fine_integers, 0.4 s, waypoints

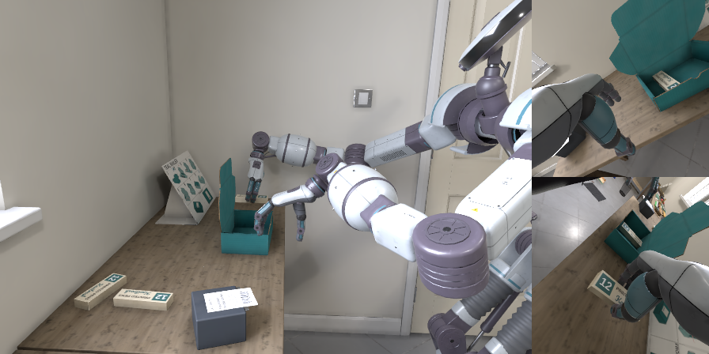R 799 -552 861, 20 -12 -97, 12 99 -10, 42, tips 22 26 153, 30 89 155, 6 88 154. L 712 -18 906, 17 -2 -99, -98 10 -17, 101, tips 21 3 154, 30 -118 155, 6 -118 155. Base. Camera 794 1027 1333, -3 -97 -24, -100 3 1
79946,-55184,86143,1646,29273,-1609,4162,2183,2635,15332,2977,8858,15459,559,8815,15436,71206,-1839,90637,-20254,22487,-1962,10080,2129,280,15354,3015,-11833,15464,596,-11847,15486,0,0,0

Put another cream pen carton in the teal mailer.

77504,-40735,89125,1426,29300,-1461,2678,2243,3539,15144,2970,8361,15372,574,8537,15356,71209,-1833,90615,-20254,22487,-1954,10035,2145,281,15358,3011,-11848,15462,587,-11842,15446,-9,5,-2
